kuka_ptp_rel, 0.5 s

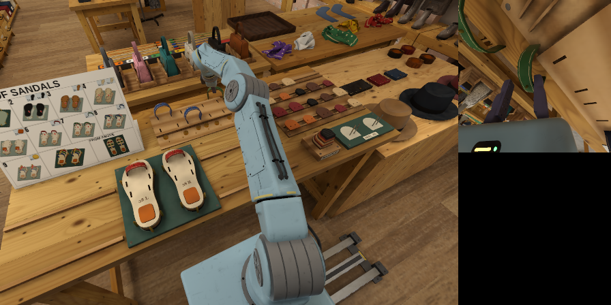R joints 18 69 32 40 -67 74 -72, 809 -156 47, 26 -24 -94, -82 46 -34, 36. Torso joints 514. Base. Camera 9 151 625, 58 -28 -77, -43 -90 0

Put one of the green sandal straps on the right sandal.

PTP_REL {A1 -0.08, A2 0.20, A3 -0.02, A4 -0.56, A5 0.04, A6 0.29, A7 -0.41}
GRIP(0.0)
